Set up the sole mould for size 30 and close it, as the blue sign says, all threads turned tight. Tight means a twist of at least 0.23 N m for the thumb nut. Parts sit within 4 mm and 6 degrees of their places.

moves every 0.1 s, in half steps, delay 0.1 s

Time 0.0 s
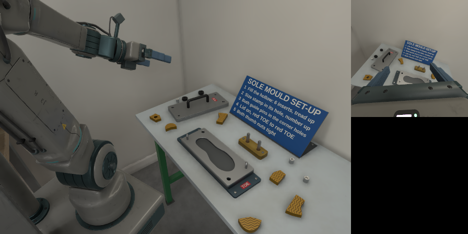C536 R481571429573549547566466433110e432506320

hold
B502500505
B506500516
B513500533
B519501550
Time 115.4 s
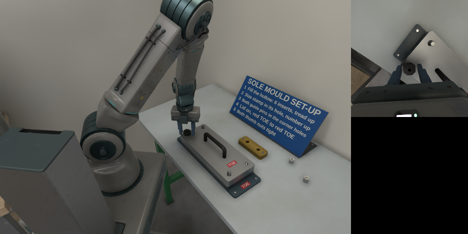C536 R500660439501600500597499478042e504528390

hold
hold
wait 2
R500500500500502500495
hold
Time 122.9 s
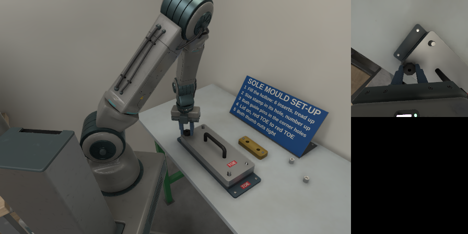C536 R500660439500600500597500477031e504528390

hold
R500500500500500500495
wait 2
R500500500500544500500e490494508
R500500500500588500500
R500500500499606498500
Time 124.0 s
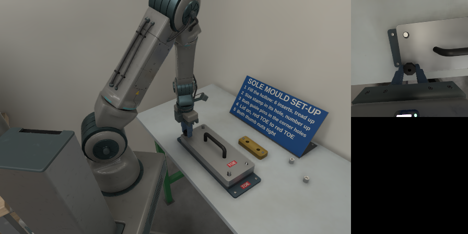C536 R500660439500600500543500410030e497524396

R500500500500600500500
R500500500500564500500
R500500500497524499500
hold
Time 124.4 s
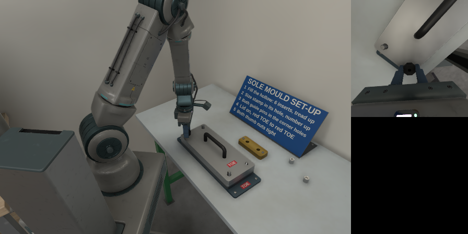C536 R500660439500600500479500402030e491522401

hold
R500500500500500500512
hold
hold
hold
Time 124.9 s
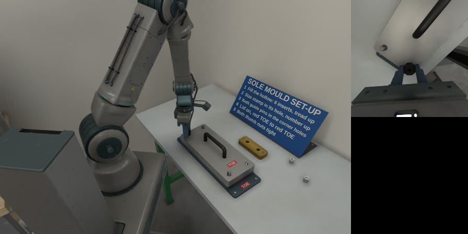C536 R500660439500600500477500403030e491522401

hold
hold
R500500500500492500500
R500500500500456500500
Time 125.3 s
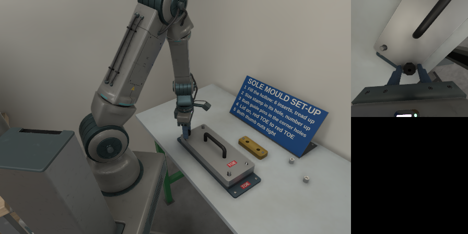C536 R500660439500600500477500403042e491522401

R500500500500416500500
R501500497500396500500
R499500498500394500500
R500500500500394500500
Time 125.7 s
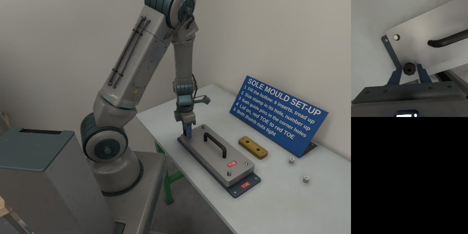C536 R500660439500600500537500407042e495523398

R501500502500392500500
R500500500500392500500
R500500500500400500500
R500500500500438500500
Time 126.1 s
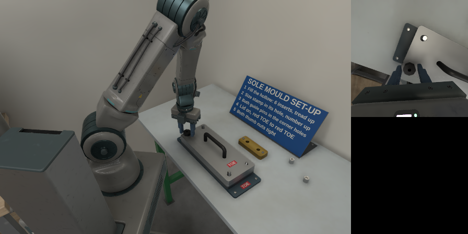C536 R500660439501600500592499460042e502527392

R500500500500476500500
hold
R499500498500500500484
hold
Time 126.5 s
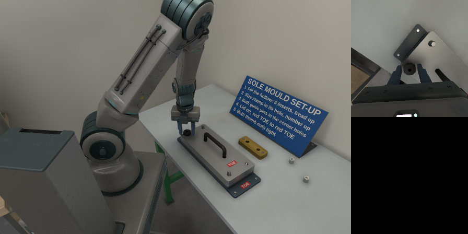C536 R500660439501600500598499478041e504528390

R500500500
R500500500500502500500
R500500500500502500495
hold
hold
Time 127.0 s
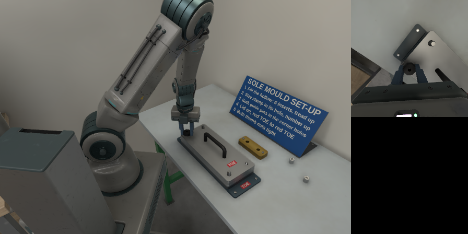C536 R500660439501600500597499477031e504528390

R500500500500544500500
R500500500500586500500
R500500500500606500500
R500500500500608500500
